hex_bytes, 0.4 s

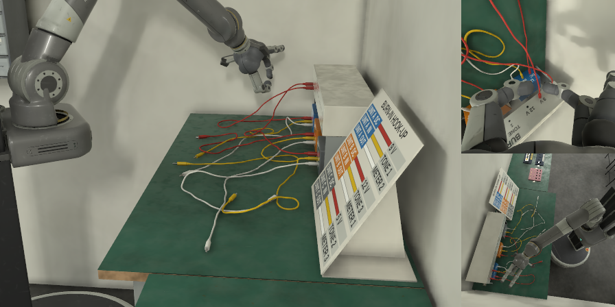R 129 393 1734, 53 71 47, 18 -63 75, 15, tips 0 -20 158, 30 125 157, 0 18 160, -30 123 158. Base. Camera 560, 0 35 94, 100 0 0

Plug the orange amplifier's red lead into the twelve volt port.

8A475C7BF9256AA962E68800800800800800800800800800800800800800800800
